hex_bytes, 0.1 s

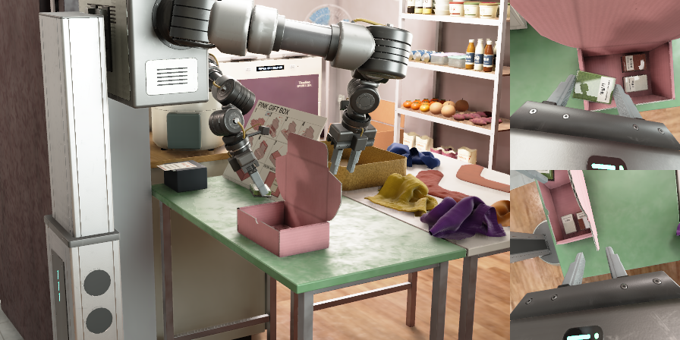R 218 477 1910, -18 93 31, 89 2 46, 39. L 15 577 2096, 44 89 10, 18 2 -98, 70. Base. Camera 707, 0 24 97, 100 0 0

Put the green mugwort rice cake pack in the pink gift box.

800800800800800800A4C8778A189187987D6E6617800800800
